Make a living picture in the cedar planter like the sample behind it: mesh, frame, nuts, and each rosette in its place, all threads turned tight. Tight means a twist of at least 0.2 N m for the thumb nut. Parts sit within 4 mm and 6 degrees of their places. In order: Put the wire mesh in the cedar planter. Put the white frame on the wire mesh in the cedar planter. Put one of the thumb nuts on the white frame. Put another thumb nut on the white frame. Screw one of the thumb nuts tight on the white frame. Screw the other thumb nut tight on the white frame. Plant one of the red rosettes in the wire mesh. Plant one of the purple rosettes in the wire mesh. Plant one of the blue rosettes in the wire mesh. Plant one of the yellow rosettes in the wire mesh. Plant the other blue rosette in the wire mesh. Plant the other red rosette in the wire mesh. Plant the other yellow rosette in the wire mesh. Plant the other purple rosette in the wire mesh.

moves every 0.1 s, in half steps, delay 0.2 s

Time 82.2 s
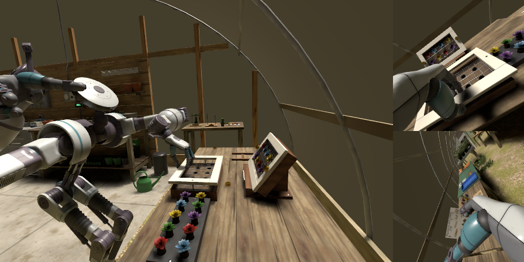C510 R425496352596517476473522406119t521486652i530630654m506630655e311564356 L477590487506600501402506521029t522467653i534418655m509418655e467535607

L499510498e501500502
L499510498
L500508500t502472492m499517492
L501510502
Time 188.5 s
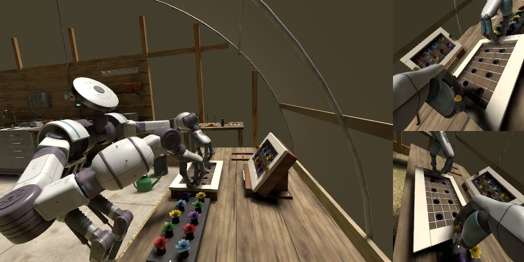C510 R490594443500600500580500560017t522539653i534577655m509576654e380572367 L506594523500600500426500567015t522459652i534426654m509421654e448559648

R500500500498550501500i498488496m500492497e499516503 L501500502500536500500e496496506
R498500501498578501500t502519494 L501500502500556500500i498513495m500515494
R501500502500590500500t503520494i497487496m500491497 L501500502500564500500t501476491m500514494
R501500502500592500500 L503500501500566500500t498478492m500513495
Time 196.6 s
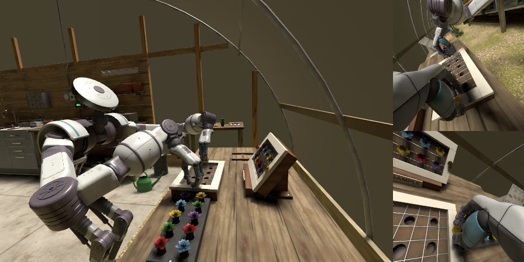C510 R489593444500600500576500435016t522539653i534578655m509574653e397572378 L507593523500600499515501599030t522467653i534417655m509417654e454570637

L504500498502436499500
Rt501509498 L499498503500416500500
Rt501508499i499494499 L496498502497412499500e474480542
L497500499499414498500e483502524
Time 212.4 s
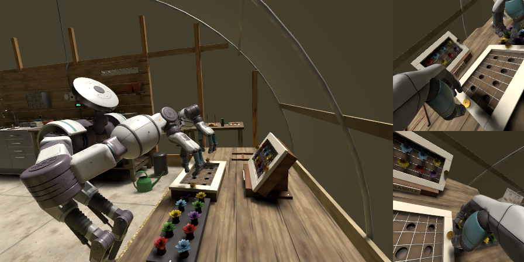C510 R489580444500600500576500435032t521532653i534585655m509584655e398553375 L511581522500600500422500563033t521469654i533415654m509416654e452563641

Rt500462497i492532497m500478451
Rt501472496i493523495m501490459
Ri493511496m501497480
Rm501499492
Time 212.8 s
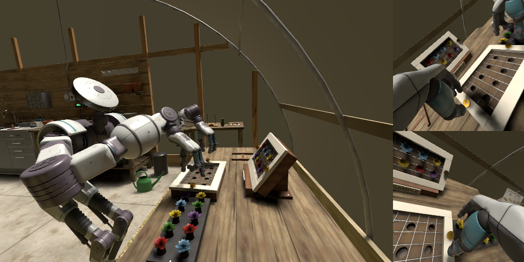C510 R489580444500600500576500435071t521497654i527622656m507555608e398553375 L511581522500600500422500563033t521469654i533415654m509416654e452563641

Rm500500496
Rt500499500
hold
hold
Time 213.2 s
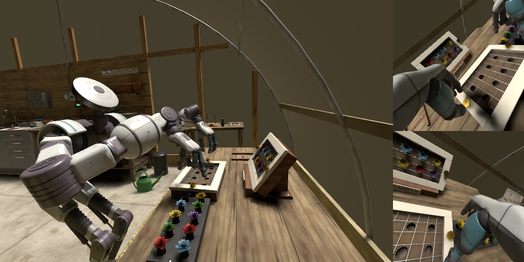C510 R489580444500600500576500435084t522487652i522629653m508554594e398553375 L511581522500600500422500563033t521469654i533415654m509416654e452563641

hold
R500500496500498500500t500503501i500495502 L503496510499498498500m500499500
R501500488498494501500t500506502i500489502 L505492522498492496500t500503499i501497500m500496500
R498500474496486500500t500509501i500486501 L508486543498484492500t500507499i501493500m500493500
R498502461496478500500t500510501i500488500 L513482561496478488500t500508500i500492500m500492500
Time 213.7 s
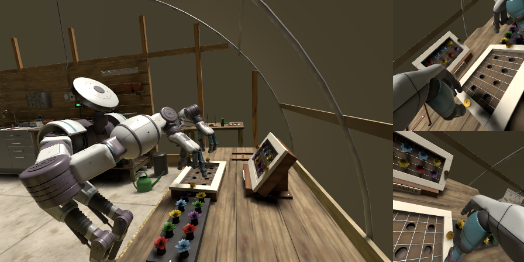C510 R489580443500600500577500436080t522489653i521624654m508554593e397553375 L511581524501600499421501561034t521469654i533415654m509414654e451563643

R496502448496470500500t500510500i500490500 L516476575495474485500m500495500
R497502441493466499500t500510500i500490500 L518474579495470485500
R497504437493464499500t500510500i500489500e429496462 L519474580495470485500e456488554
R497504437494464501500t500510500i500490500 L519476580495470485500e455486552
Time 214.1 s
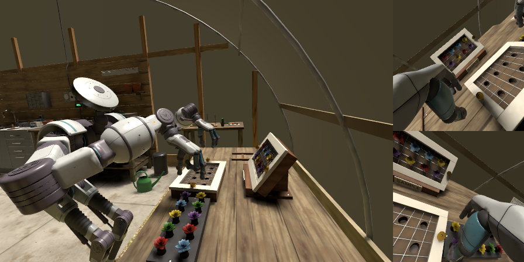C510 R489580433500600495588498453059t522502654i522608655m508554593e386554368 L515576539511599497411512545050t521477654i533407654m509407654e443562654

R497504437494464501500t500510500i500495500 L519476580496470484500
R498504438493464499500t500509500i500497500 L518476579496470484500
R497504437493464499500t500501500i500495500 L519478576495470485500
R497504437494464501500t500510499i501485498m501500497 L516478571495472487500
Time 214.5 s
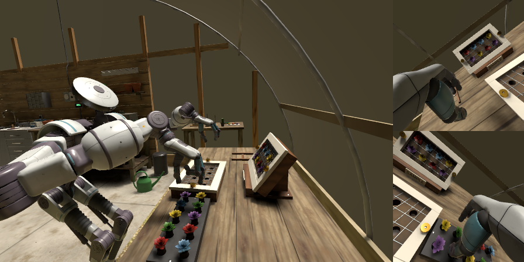C510 R488581419502599489598496479042t522514654i522599655m508554593e372553362 L520570556524597496406524524050t521477654i533407654m509407654e434560664

R495504437496464500500t499500500i499500500m501500500 L513480561496478488500
R495504437496464500500t500501499i500503500m500500501 L511486544498484492500
R497504437493464499500t500499500i499508501 L507492528499488494500e488490511
R498506438493464499500 L504496516e491492509
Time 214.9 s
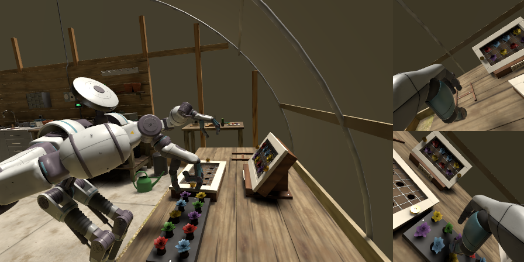C510 R487582406505599486600496506037t521517653i521595654m509554592e361554358 L523566569532595497406532507050t521477654i533407654m509407654e428560669

R498504438494464501500i500502500e467494492 L502498508
R496504439494464501500
R497504437494464501500 L502498499500498500500
R496514439494464501500
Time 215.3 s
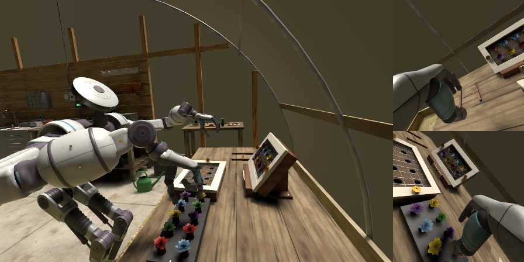C510 R487582392509598482595497532038t522518653i521598655m508554593e354553357 L524565571534594498406534504050t521477654i533407654m509407654e426558670

R499518449494468501500
R496526462494476501500 L500500500
R498530479496486500500
R499530489
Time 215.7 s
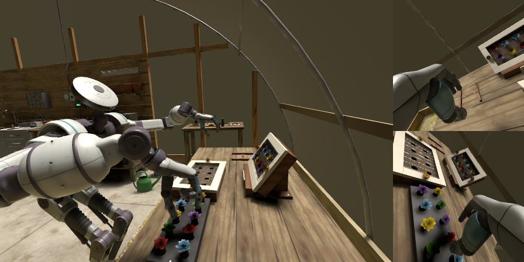C510 R486586381513597480585500553038t522518653i522598654m508554593e351555356 L524565571534594499406534503050t521477654i533407654m509407654e427558670

R500520496
hold
hold
hold
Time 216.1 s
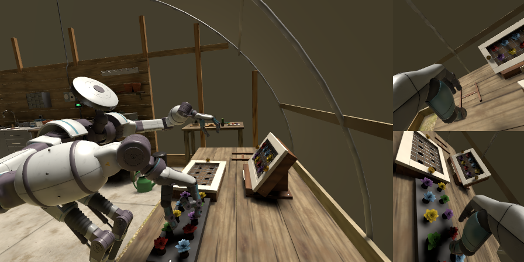C510 R486590380513597480584500555038t522518653i522598654m508554593e350556356 L524565571534594499406534503050t521477654i533407654m509407654e427558670

R504508500
R510520497
R509528495
R507528496
R504524498e497502499
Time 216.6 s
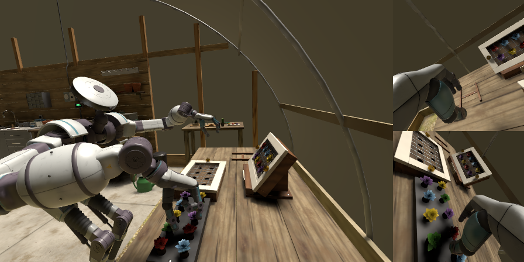C510 R488594379513597480584500555038t522518653i521598654m508554593e351557356 L524565571534594499406534503050t521477654i533407654m509407654e427558670

R500520500e495498498
R500512500
hold
hold
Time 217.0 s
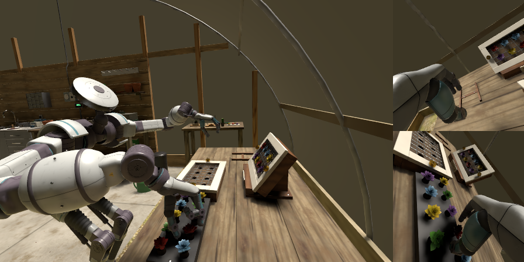C510 R488598379513597480584500555038t522518653i521598654m508554593e351557356 L524565571534594499406534503050t521477654i533407654m509407654e427558670

Rt500502500i500498500
Rt500505500i500495500
Rt500509500i501492500
Rt500511500i501490500
Rt500502500i500498500m500500499
Rt500501500i500498500m500500497
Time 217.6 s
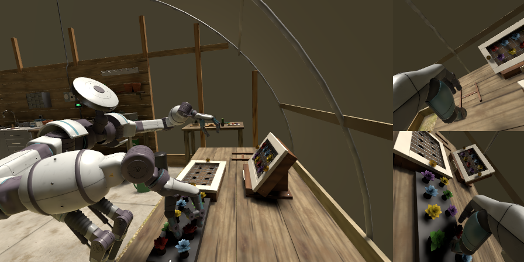C510 R488598379513597480584500555029t522524653i522592655m508554593e351557356 L524565571534594499406534503050t521477654i533407654m509407654e427558670

Rt500503499i500496499m500499496
Rm500500496
Rm500500496
Ri500497500
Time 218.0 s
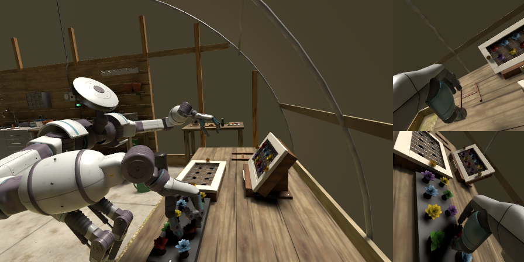C510 R488598379513597480584500555025t521526653i522590654m508554590e351557356 L524565571534594499406534503050t521477654i533407654m509407654e427558670

Rm500500498
R500496500
R500480500
R500460500
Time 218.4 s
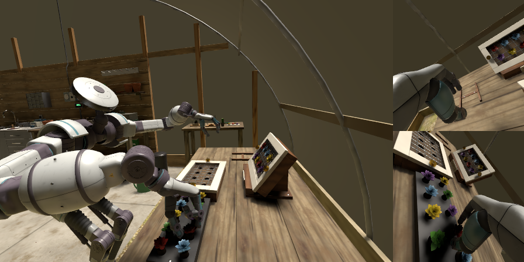C510 R488598379513597480584500555025t521526653i522589655m508554586e351557356 L524565571534594499406534503050t521477654i533407654m509407654e427558670

R500436500
R499420503
R502414513
R506420529e522478504
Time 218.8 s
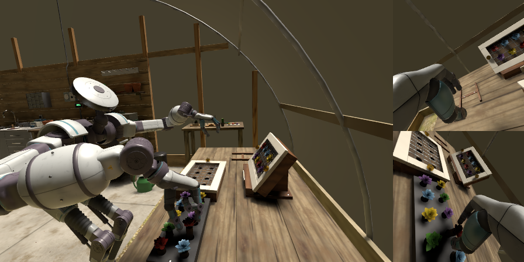C510 R488588379514597480584500555024t521527653i522589655m508554586e352555356 L524565571534594499406534503050t521477654i533407654m509407654e427558670

R511442557e530482507
R517462586500502500500e536486509
R521484602
R521496606
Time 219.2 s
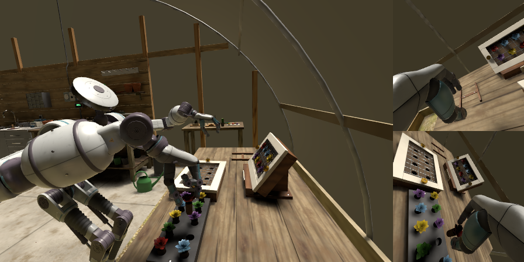C510 R490574388513597480584500555024t521527653i522589655m508554586e359551358 L524565571534594499406534503050t521477654i533407654m509407654e427558670

R521502606500502500500t500503500i500497500
R520502604e551496517 L500500500
R519502607e558494522
R519502607t500504500i500496500e559496524
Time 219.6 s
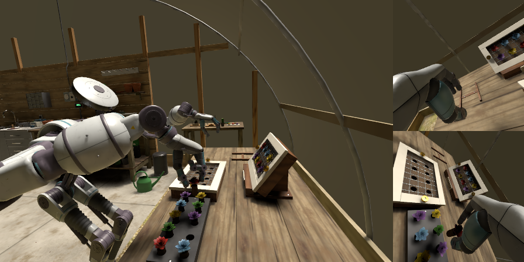C510 R494573410513597479585500553024t521527653i522589655m508554586e370551361 L524565571534594499406534503050t521477654i533407654m509407654e427558670

R520502609502500499500
R521502606502502499500i501496499
R521500606
R521502606e570494541
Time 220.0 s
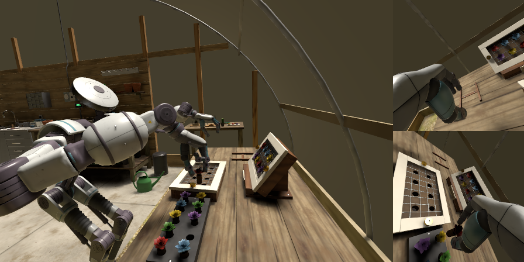C510 R498573433513597480585500553023t521528653i522588655m508554586e384551367 L524566571534594499406534503050t521477654i533407654m509407654e427559670

R521502606500500500500e569488543
R519502607500502500500
R519502607
R521502606
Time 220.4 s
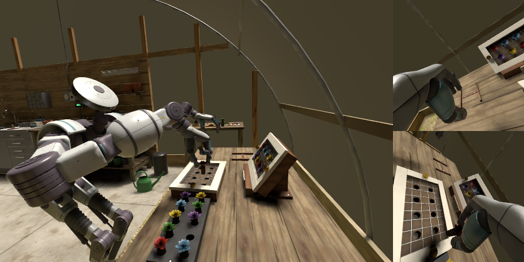C510 R503573456512597479585500552022t521528653i523587655m508554586e399549376 L524565571534594499406534503050t521477654i533407654m509407654e427558670

R521502606e568492558
R519502607499502498500e569490564
R519502607e566490567
R518504605e563494571
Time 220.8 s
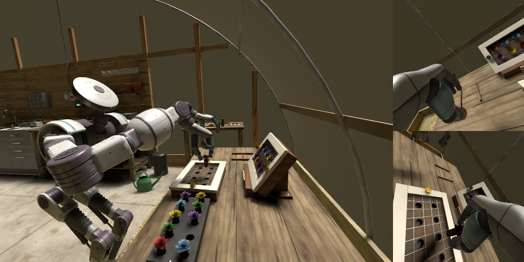C510 R507574478512597479586500551022t521528653i523587654m508554586e414548389 L524566571534594499406534503050t521477654i533407654m509407654e427559670

R519512594t501504499i500497500e553498565
R514528580502502499500e541506553
R511542553
R503554528
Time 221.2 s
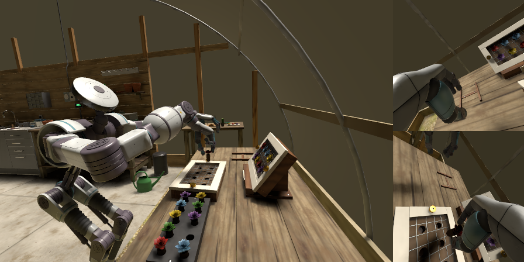C510 R511576500512597479586500550022t522529653i523588655m508554586e426547403 L524565572534594499406534503050t521477654i533407654m509407654e427558670

R500550509
R501536502
R500518500
hold
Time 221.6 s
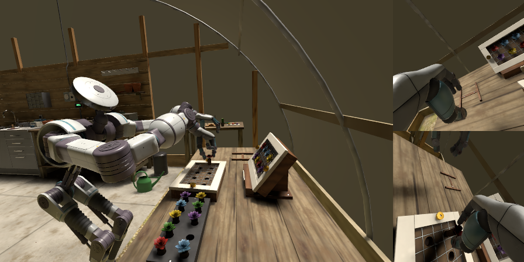C510 R512586505512597479587500550021t522529653i522588655m508554586e427553405 L524566571534594499406534503050t521477654i533407654m509407654e427558670

hold
hold
R510502493498498501500
R517502489
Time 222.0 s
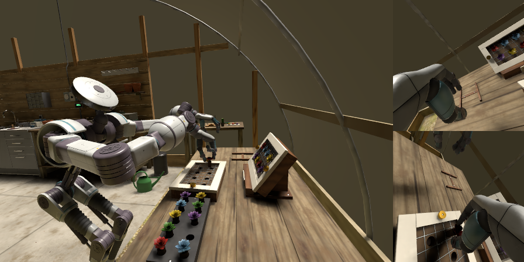C510 R512587505512597479587500550021t522529653i522588655m508554586e427553405 L524565571534594499406534503050t521477654i533407654m509407654e427558670

R512502494
hold
R500500500
hold
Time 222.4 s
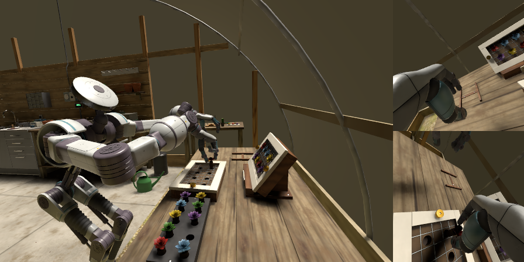C510 R514588504512597479586500551021t522529653i522588655m508554586e427554405 L524566571534594499406534503050t521477654i533407654m509407654e427558670

hold
R500506500
R500514500
R500520500
R500520500
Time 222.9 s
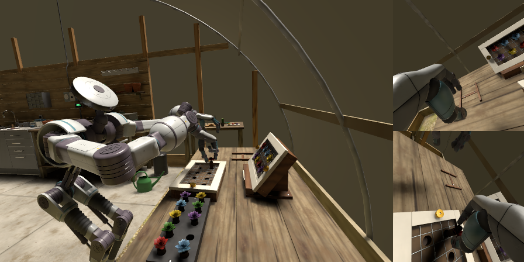C510 R514589504512597479586500551021t522529653i522588655m508554586e427554405 L524565571534594499406534503050t521477654i533407654m509407654e427558670

R500522500
R500524500e498508496
R500524500e498508496
R500520500e499506498
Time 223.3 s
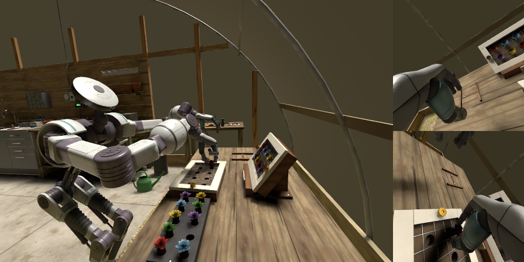C510 R514593504512597479586500551021t522529653i522588655m508554586e427557405 L524565571534594499406534503050t521477654i533407654m509407654e427558670

R500512500
hold
R500500500
hold
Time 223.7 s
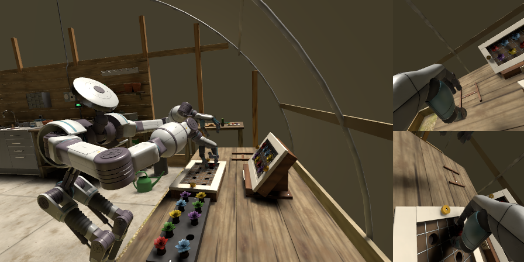C510 R514597504512597479586500551021t522529653i522588655m508554586e427558404 L524565571534594499406534503050t521477654i533407654m509407654e427559670

hold
Rt500502500
Rt500501500i500499500
Rt500499500i500501500
hold
Rt500499500i500501500
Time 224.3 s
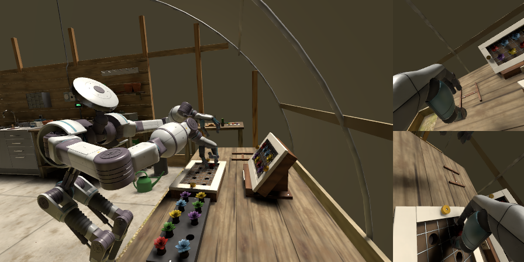C510 R514597504512597479586500551023t522528653i522589655m508554586e427558405 L524565571534594499406534503050t521477654i533407654m509407654e427559670

Rt500499500i500501500
Rt500497500i499503500
Ri499504500
Ri499502500
Ri500501500m500500503
R500498500m500500505
R500484500t500499500m500500505
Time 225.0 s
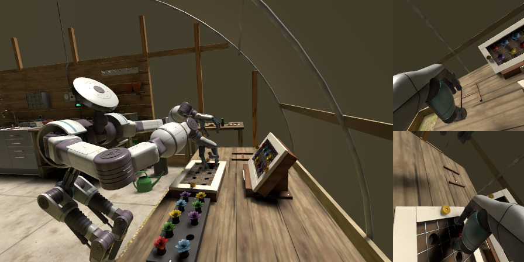C510 R514597504512597479586500551028t522525653i522592655m508554586e427558405 L524565571534594499406534503050t521477654i533407654m509407654e427559670

R500466500i500499500
R499444498m500501502
R495434489t500498500i500501499
R482444455503502501500t500495500i500504499m500500502e476472465
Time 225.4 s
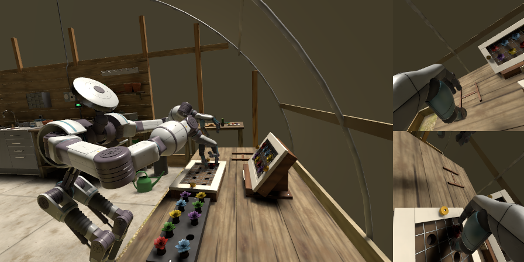C510 R514592504512597479586500551028t521524653i522592655m508554591e427555405 L524565571534594499406534503050t521477654i533407654m509407654e427559670

R465468419504504503500t500494500i500506500m500500501e448486432
R458486396505504502500e431500418
R456498392505504502500e424508417
R455506395504504503500e422510423
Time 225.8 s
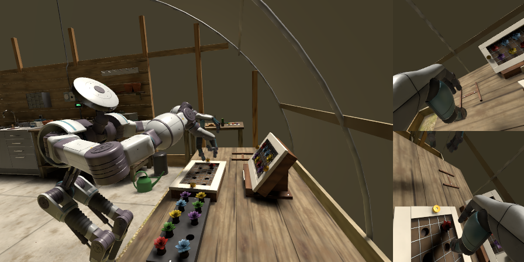C510 R509582493512597480587500549036t521520653i522597655m508554593e418551393 L524565572534594498406534503050t521477654i533407654m509407654e427558670

R457502398504504503500e418506427
R456502397505504504500e417506435
R457502394505504504500e414504438
R455504395503504505500e412504442
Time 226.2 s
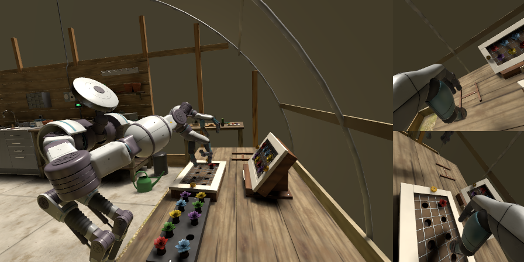C510 R500582470510598483588499547037t521518653i522598655m508554593e400553377 L524565571534594498406534503050t521477654i533407654m509407654e427558670

R458502396502504504500e410502447
R457502398504504503500e407498451
R457504398504504503500
R462514407504504503500
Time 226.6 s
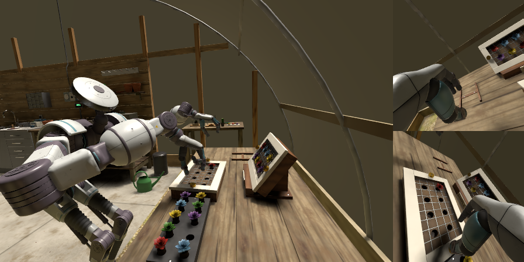C510 R490583448508599485590499544037t521518653i522598655m508554593e380554365 L524565571534594498406534503050t521477654i533407654m509407654e427558670

R469526426504504503500
R482536455
R493532481
R500520496
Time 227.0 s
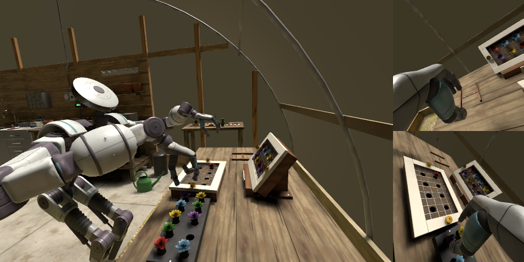C510 R482587430506599488591499542037t521518653i522598655m508554593e365556360 L524565571534594498406534503050t521477654i533407654m509407654e427559670

hold
R501500502
hold
R500502500
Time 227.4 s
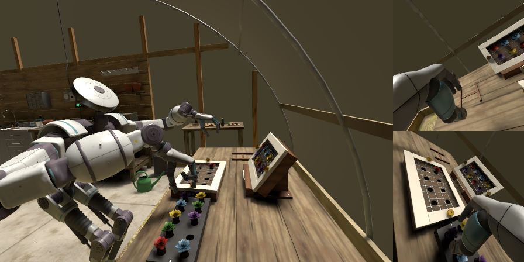C510 R482590429506599488591500542037t521518653i522598655m508554593e365556359 L524565571534594499406534503050t521477654i533407654m509407654e427559670

R500512500
R497522499
R497528499
R500528500e498504501
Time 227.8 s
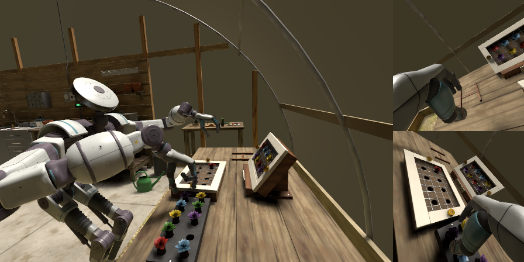C510 R482593429506599488591500542037t521518653i522598655m508554593e364557359 L524565571534594499406534503050t521477654i533407654m509407654e427559670

R500526500e495500498
R500522500
R500514500
hold
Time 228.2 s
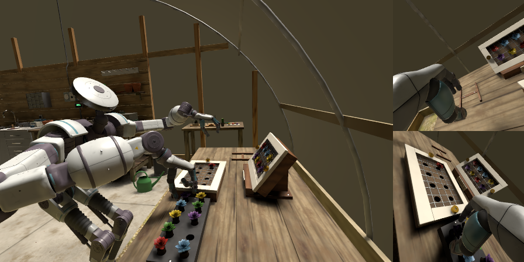C510 R482598429506599488591500542037t521518653i522598655m508554593e363558359 L524566571534594499406534503050t521477654i533407654m509407654e427559670

hold
Rt500503500i500498500
Rt500507500i500495500
Rt500510500i500492500
Rt500505500i501490500
Rt500503500i500494500
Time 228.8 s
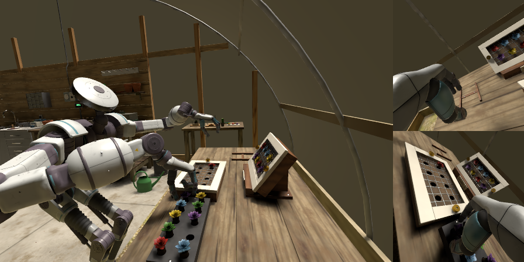C510 R482599429506599488591500542031t521523653i522595655m508554593e363558359 L524565571534594499406534503050t521477654i533407654m509407654e427558670

Rt501500500i500498500
Rt501503499i500498499m500500497
Rt500505499i500496499m500499496
Rm500500496
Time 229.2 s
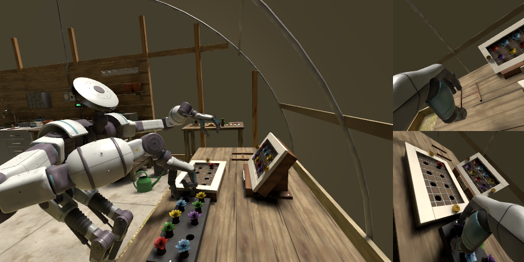C510 R482599429506599488591500542027t522525653i522590655m508554593e363558359 L524565571534594499406534503050t521477654i533407654m509407654e427559670

Rm500500496
hold
R500498500m500500498
R500482500
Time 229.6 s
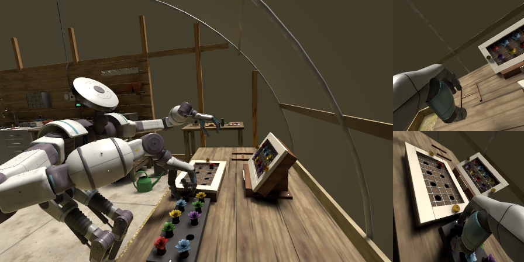C510 R482599429506599488591500542025t521526653i522590655m509554587e363558359 L524565571534594499406534503050t521477654i533407654m509407654e427559670

R500460500
R500436500
R499420503
R502416513
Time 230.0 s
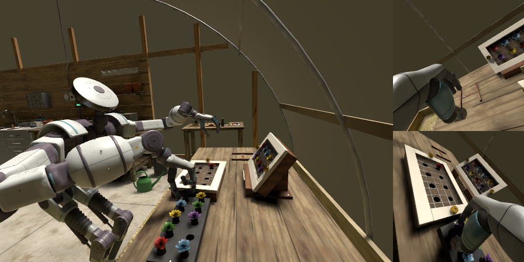C510 R482593429506599488591500542025t521527653i522589655m509554586e364556359 L524565571534594499406534503050t521477654i533407654m509407654e427559670

R505420527e535470511
R512440554e552472518
R518462583498498501500e570482527
R522486601498496501500e580494533
